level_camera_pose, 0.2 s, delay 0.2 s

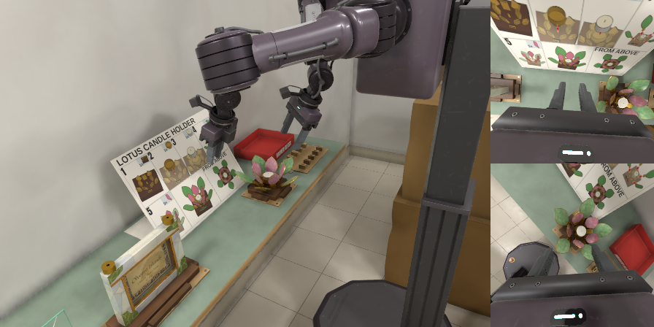R 98 491 1028, -40 91 10, -37 -26 89, 70. L -134 490 946, -29 94 19, 54 0 84, 24. Base. Camera 713, -4 48 87, 100 9 0
R524623507460591510463474589070 L467623487471594519554500584024 B500500500

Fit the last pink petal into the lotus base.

done
